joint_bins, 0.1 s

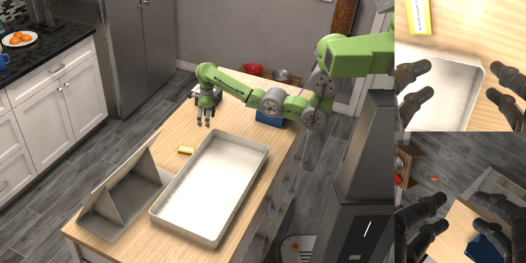R joints 2 -7 84 62 119 155 -66, 560 -195 1199, 40 6 -91, -91 1 -41, 29, tips 19 -23 147, 18 23 146, -18 23 147, -18 -23 147. L joints 62 3 75 29 128 138 -132, 309 623 1027, 0 -1 -100, 96 -29 0, 67, tips 18 41 147, 18 -41 147, -18 -41 147, -18 41 147. Torso joints 804. Base. Camera -1104 675 2133, 77 0 -64, -1 -100 -1

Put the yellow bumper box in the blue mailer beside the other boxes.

128 128 128 128 128 128 128 59 128 128 128 128 128 128 128 128 128 128 128 128 135 140 114 125 134 119 127 136 128 128 128 128 128 128 128 128 128 128 128 128 128 128 128 128
